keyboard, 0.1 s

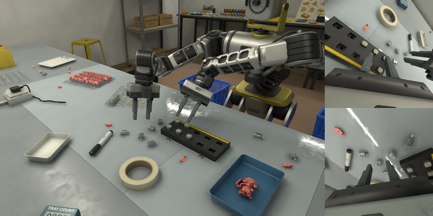R -84 415 700, -11 96 -26, 91 20 37, 39. L 70 407 682, -51 70 -51, -86 -33 40, 34. Base. Camera 486, -1 48 88, 100 2 0

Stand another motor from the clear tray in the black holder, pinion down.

R> a13 w23 e3 l1 L> a8 s5 i7 q8 j6
